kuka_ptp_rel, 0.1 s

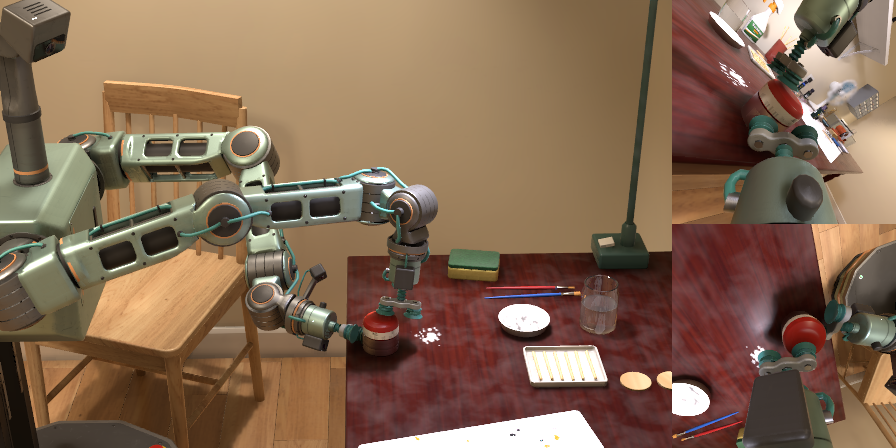R joints 110 -16 -5 28 46 -91 60, 698 -170 63, -12 -19 -98, -99 7 10, 40. L joints 99 -4 56 89 -13 63 147, 632 -185 30, 88 -48 -2, -39 -73 56, 0. Torso joints 414. Camera 639 -1799 1094, -2 88 -46, 100 1 -3

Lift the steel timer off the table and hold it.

R: PTP_REL {A1 3.70, A2 2.43, A3 8.95, A4 4.34, A5 8.35, A6 9.13, A7 -5.67}
L: PTP_REL {A1 0.04, A2 0.06, A3 0.21, A4 0.11, A5 0.20, A6 0.03, A7 -0.04}
